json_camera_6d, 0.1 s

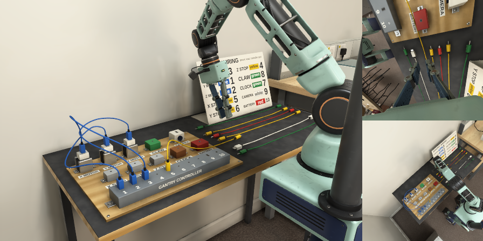R 160 -30 1142, 29 93 22, -59 0 80, 21. Base. Camera 514, -1 -93 -37
{"arm": {"position": [0.160, -0.030, 1.142], "rotation": [-0.749, 0.364, -0.553, -0.594, -0.001, 0.804], "gripper": 0.021}, "base": [0.000, 0.000, 0.000]}

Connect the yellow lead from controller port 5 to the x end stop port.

{"arm": {"position": [0.164, -0.032, 1.148], "rotation": [-0.741, 0.389, -0.547, -0.594, 0.000, 0.804], "gripper": 0.021}, "base": [0.000, 0.000, 0.000]}
